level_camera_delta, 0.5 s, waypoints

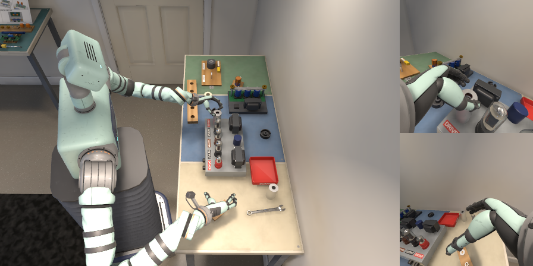R 76 995 466, 8 57 82, 100 0 -10, 81, tips 13 -10 103, 18 89 104, 3 90 105. L 91 1109 972, 68 56 -48, -58 0 -81, 46, tips 13 -10 105, 18 -68 106, 3 -69 105. Base. Camera 1262, 0 80 60, 100 0 0

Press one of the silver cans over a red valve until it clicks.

R500500500t500500500 L500495499506500504496t500497500i500503500m500503500 B500500500
